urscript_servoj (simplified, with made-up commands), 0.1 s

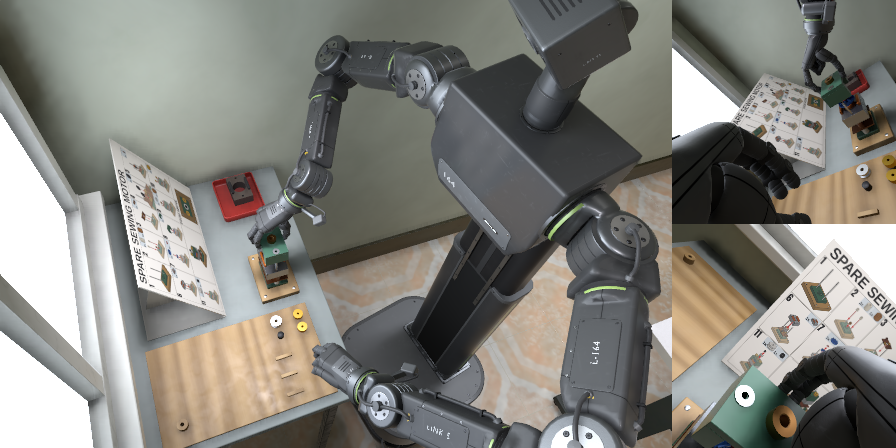R joints 3 64 -44 124 7 -62 75, 391 -279 183, 1 0 -100, 98 -18 1, 51, tips 13 9 105, 20 72 105, 5 72 105, -9 35 47, -18 35 42. L joints 92 42 -133 107 27 6 46, 443 62 256, 7 -28 -96, -24 93 -29, 19, tips 13 -23 105, 20 -55 106, 6 -55 105, -8 -34 55, -18 -33 50. Torso joints 941. Base. Camera 661 303 1220, -34 -44 -83, -85 52 8
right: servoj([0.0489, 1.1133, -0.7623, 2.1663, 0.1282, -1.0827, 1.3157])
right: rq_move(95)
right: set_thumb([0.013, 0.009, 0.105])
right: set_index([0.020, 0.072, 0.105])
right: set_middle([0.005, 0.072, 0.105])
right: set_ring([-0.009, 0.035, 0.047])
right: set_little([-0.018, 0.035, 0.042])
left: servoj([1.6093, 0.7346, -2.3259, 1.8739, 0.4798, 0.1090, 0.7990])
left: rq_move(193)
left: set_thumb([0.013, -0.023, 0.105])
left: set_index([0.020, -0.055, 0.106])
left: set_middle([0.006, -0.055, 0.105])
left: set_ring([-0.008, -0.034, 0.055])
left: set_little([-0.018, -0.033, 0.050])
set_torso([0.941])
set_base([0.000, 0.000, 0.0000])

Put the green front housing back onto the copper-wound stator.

right: servoj([0.0427, 1.0950, -0.7699, 2.1395, 0.1079, -1.0666, 1.3164])
right: rq_move(141)
right: set_thumb([0.014, 0.031, 0.101])
right: set_index([0.019, 0.061, 0.105])
right: set_middle([0.005, 0.060, 0.103])
right: set_ring([-0.009, 0.036, 0.047])
left: rq_move(192)
left: set_little([-0.018, -0.032, 0.050])
set_base([0.000, 0.000, -0.0003])
